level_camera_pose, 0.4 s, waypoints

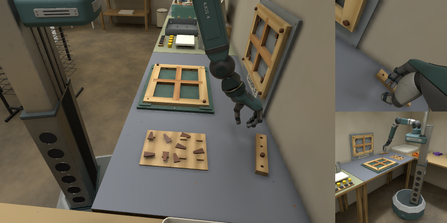R 280 476 551, 0 100 1, 96 1 -29, 19, tips 15 30 124, 24 64 126, 6 64 125. Base. Camera 1366, 1 62 79, 100 -1 0
R570619388500600501596501471019t500500500i500500500m500500500 B500500500

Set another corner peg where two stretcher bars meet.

R581624365500600500593500462019
